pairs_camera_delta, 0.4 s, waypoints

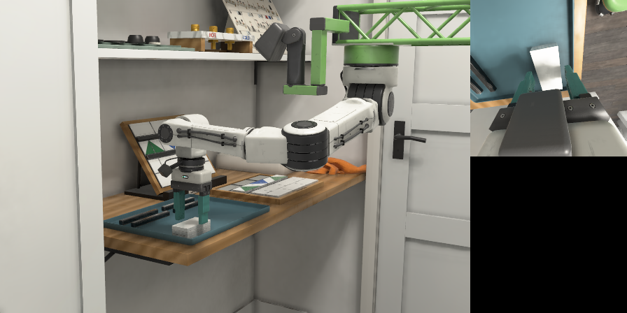R -111 154 1484, -1 99 15, 85 9 -52, 63. Base. Camera 438, 1 -99 -16

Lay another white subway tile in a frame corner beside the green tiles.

position x=+0 y=+8 z=+1 | base forward=+0 left=+0 turn_left=+0.0
